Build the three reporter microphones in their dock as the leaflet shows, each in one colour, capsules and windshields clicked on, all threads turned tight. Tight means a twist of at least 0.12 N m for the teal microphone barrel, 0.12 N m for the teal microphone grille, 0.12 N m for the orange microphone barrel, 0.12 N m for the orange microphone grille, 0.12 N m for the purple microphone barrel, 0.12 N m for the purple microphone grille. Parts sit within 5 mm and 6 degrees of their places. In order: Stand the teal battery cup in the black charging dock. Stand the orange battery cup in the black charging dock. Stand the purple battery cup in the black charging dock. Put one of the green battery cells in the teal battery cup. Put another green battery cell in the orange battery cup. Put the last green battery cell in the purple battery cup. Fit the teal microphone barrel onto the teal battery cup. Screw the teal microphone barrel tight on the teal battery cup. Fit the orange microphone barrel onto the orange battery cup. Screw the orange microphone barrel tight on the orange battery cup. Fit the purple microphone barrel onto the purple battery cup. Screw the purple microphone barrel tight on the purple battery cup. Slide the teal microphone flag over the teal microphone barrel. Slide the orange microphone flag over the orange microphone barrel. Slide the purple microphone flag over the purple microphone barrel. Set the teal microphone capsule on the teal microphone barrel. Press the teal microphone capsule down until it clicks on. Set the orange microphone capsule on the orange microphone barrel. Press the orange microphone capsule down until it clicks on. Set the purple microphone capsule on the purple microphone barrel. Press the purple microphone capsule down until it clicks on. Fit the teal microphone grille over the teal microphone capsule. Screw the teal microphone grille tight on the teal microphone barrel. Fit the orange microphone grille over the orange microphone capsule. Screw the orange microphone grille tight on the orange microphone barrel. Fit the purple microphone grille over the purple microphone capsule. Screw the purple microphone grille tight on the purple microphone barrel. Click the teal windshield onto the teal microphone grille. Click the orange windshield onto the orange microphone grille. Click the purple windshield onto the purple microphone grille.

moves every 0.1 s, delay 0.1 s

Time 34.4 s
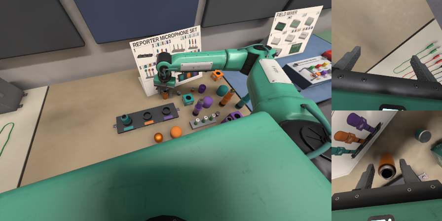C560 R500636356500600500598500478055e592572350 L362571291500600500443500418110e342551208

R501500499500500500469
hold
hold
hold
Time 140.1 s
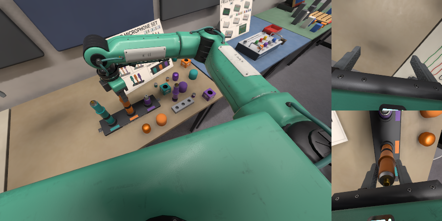C560 R452605326500600500566500425039e541560354 L362572292500600499443500418110e343551208

R501499499500497500500
R501499499500479500500
R501499499500459500500
R501498499500450500500
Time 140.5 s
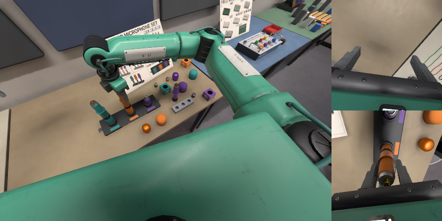C560 R452605326500600500591500458039e540560354 L362572292500600500443500418110e343550208

R502498499500448500500
R502499499500448500500
R501499500500448500500
R501498500500448500500
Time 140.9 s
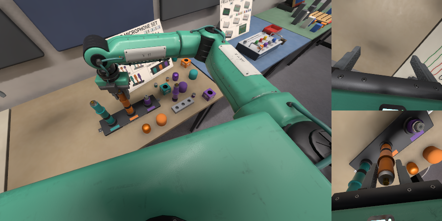C560 R452605326499600500597500525039e541559355 L362572292500600500443500418110e343551208

R501498499500449500500
R501499499500449500500
R501499499500448499500
R501498500499448499500
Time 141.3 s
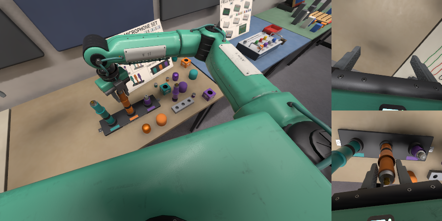C560 R452604326500600500542500591039e540558354 L362572292500600500443500418110e343551208

R501498500499449500500
R501499500500449500500
R502499499500448500500
R501499499499448500500
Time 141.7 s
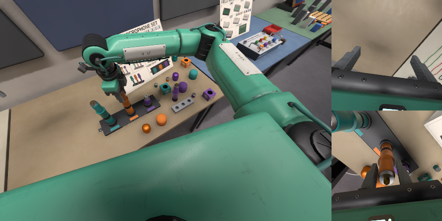C560 R452604326500600500465500594039e540558355 L362572292500600500443500418110e343551208

R501499499499448500500
R501499499500448500500
R502499499500449500500
R502498499500449500500
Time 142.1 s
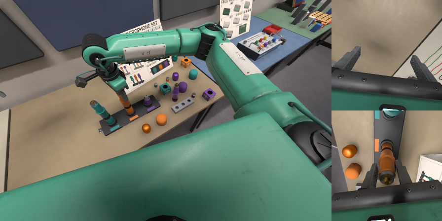C560 R452604326500600500409500542039e540557355 L362572292500600500443500418110e343551208

R501498500499448500500
R501499500499448500500
R501499499500449500500
R501499499500449500500
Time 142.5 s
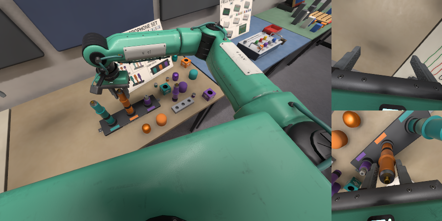C560 R452603326499600500406499465039e541557355 L362572292500600500443500418110e343551208

R501498499500450499500
R502499499500462500500
R501499499500476500500
R501499500500489500500
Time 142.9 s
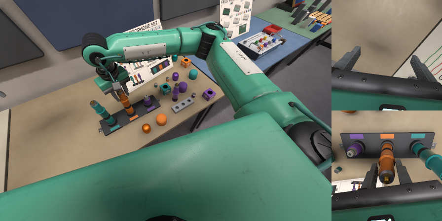C560 R452603326500600500434500425039e541557355 L362572292500600500443500418110e342551208

R501499500500497500500
hold
hold
R502499499500500500480
hold
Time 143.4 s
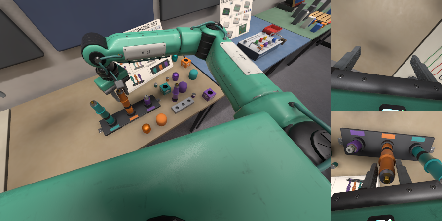C560 R452603326500600500435500424029e541557355 L362572292500600500443500418110e343551208

hold
hold
R501501499500504500500
R501504499500512500500
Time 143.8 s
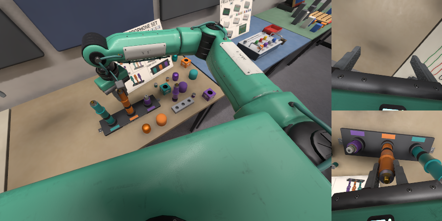C560 R452603326500600500433500425029e541557355 L362572292500600500443500418110e343551208

R501506499500524500500
R501506500500538500500
R502507500501546500500
R502507500501549500500
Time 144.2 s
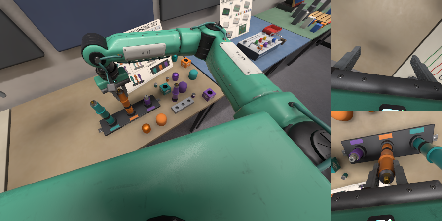C560 R452604326500600499409500459029e540557355 L362572292500600500443500418110e342551208

R502508500501549500500
R502508500501549500500
R502508500501549500500
R502509500501549500500
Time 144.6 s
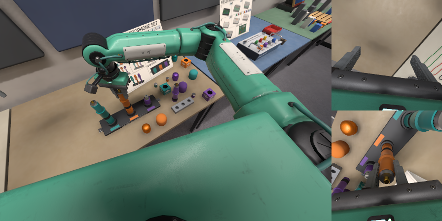C560 R452604326499600499405500531029e540558355 L362572292500600500443500418110e342551209

R502509500501550500500
R502510500501550499500
R502510500501549499500
R502510500501549499500
